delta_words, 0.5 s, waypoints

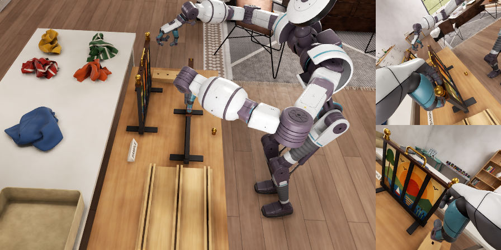R -85 1149 1973, -14 98 -11, -95 -17 -26, 22, tips 24 29 134, 25 88 135, 9 54 93. L 49 1054 1292, 0 100 0, 0 0 -100, 37, tips 22 -29 153, 33 -86 155, 9 -86 154. Base. Camera 1453, 3 67 74, 100 -4 0

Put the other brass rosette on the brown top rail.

R left 85 down 136 away 107 tipaway 3 cw 15 tipright 6t500500500i500500500m500500500 L right 0 open 1t500500500m500500500 B500500500
